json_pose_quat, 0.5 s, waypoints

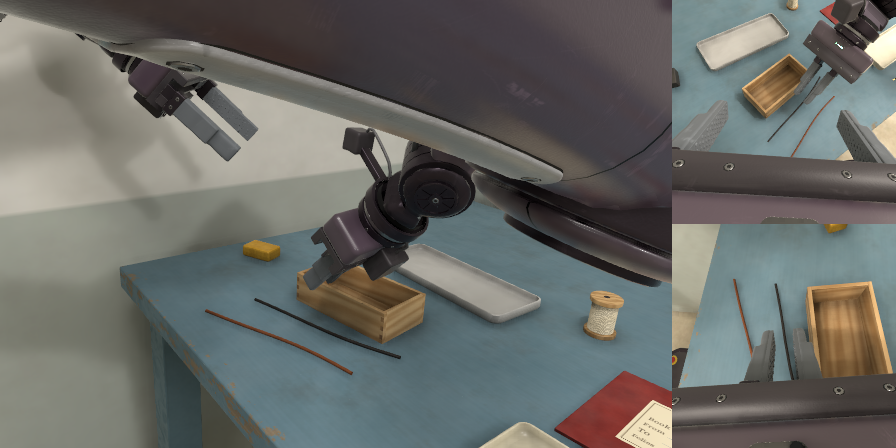R 526 179 74, -11 67 -73, 99 16 0, 18. L 469 282 221, 59 -46 -67, -62 -79 0, 110. Camera 170 -306 345, 57 75 -33, 80 -59 5
{"right": {"position": [0.526, 0.179, 0.074], "rotation": [0.281, -0.601, -0.710, -0.237], "gripper": 0.018}, "left": {"position": [0.469, 0.282, 0.221], "rotation": [0.134, 0.863, -0.296, 0.386], "gripper": 0.110}}

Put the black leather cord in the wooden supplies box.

{"right": {"position": [0.526, 0.177, 0.013], "rotation": [0.281, -0.602, -0.709, -0.237]}, "left": {"rotation": [0.133, 0.863, -0.297, 0.386]}}
